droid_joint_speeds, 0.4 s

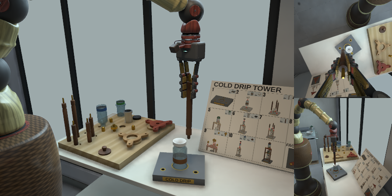R joints 35 26 18 76 0 60 -35, 577 -377 1151, -1 1 -100, 0 100 1, 20. Torso joints 338. Base. Camera -122 -916 1403, 64 71 -29, 73 -68 -4

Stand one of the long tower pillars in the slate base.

[0.06, 0.23, 0.08, -0.11, 0.00, -0.20, -0.06, 0.92, 0.000, 0.000, 0.000, 0.000]
